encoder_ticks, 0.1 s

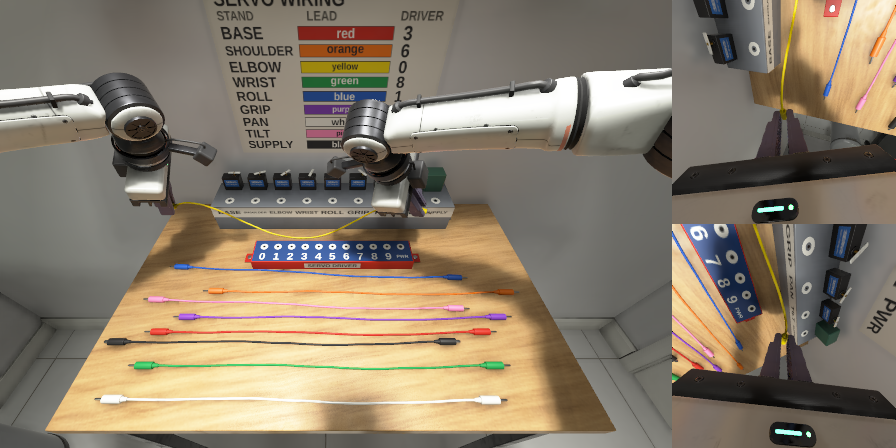R joints 102 14 -111 85 73 -94 1, 570 -166 923, 34 -48 -81, 84 -23 49, 11. L joints 104 46 -110 94 72 -82 -28, 573 341 926, 30 33 -89, -92 -16 -37, 11. Torso joints 334. Base. Head 0 46. Camera 151 0 1305, 70 0 -72, 0 -100 0
3204,2209,787,3013,2879,979,2065,11,3233,2575,796,3119,2871,1113,1734,11,334,0,0,2048,2048,2568

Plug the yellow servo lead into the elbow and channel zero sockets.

3218,2224,809,3072,2844,995,2164,0,3247,2656,824,3179,2864,1154,1775,0,334,0,0,2048,2049,2568
